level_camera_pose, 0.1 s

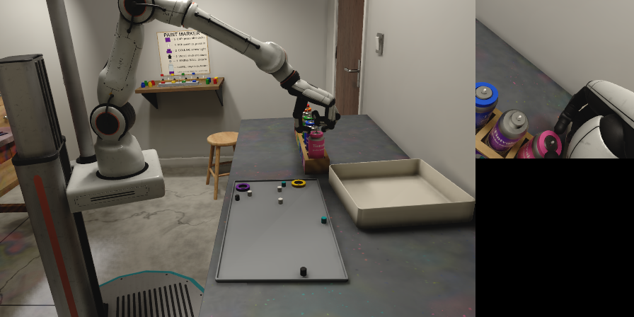R 237 385 1192, 4 100 0, 100 -4 0, 16, tips 24 40 154, 24 93 156, 9 62 105, -14 57 93, -30 55 85. Base. Camera 517, -2 36 93, 100 6 0
R559596548504600500600496500016t500500500i500500500m500500500r500500500l500500500 B500500500

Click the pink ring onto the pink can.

R559597548504600500600496500015i500499500r500500499
